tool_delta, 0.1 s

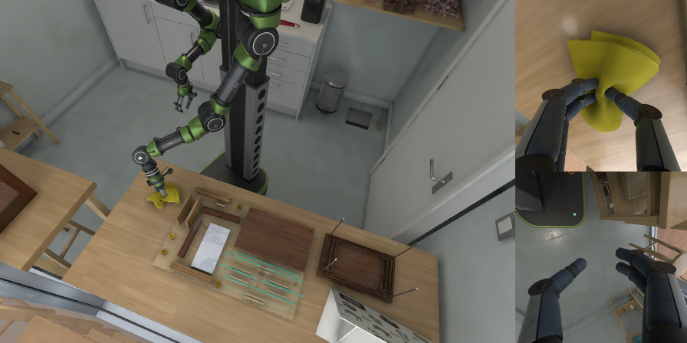R -345 1079 1118, -16 95 -26, -50 -31 -81, 42, tips 0 -30 146, 12 29 146, -12 29 146. L -396 1184 642, 0 100 0, 61 0 -79, 7, tips 0 13 144, 12 -12 146, -12 -11 146. Base. Camera 2038, 5 83 55, 100 -6 0

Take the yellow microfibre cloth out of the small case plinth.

R500500500500500500499t500500500i500500500m500500500 L500500501500500500556t500532502i500471502m500471502 B500500500
